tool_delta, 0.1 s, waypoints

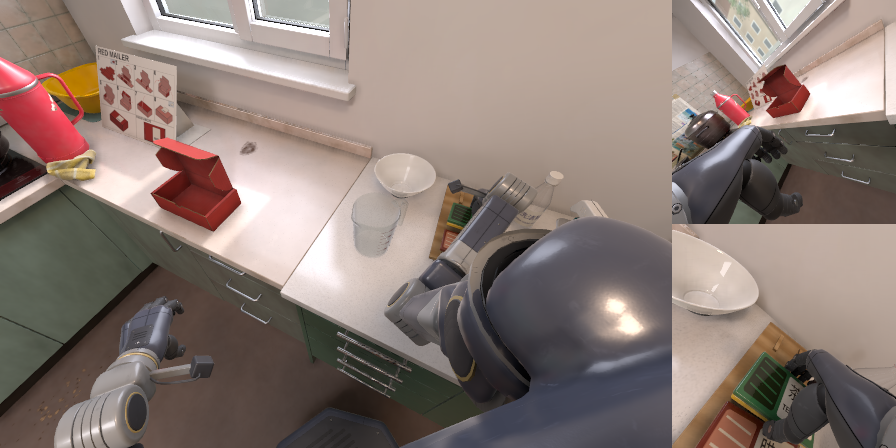R 381 609 521, 1 100 0, 40 0 92, 69, tips 16 5 125, 21 89 125, 4 89 125, -12 89 122, -28 87 109. L -313 572 203, -10 95 29, 30 31 -90, 58, tips 15 -10 124, 21 -83 125, 4 -84 125, -13 -84 122, -27 -86 109. Base. Head -32 50. Camera 1469, 0 77 64, 100 0 0

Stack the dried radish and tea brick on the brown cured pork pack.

R500479499500500501486t500530497i500484499m500492499r500496500l500498500 L499501500500500500501t500500500i500500500m500500500r500500500l500500500 B500500500 E503500
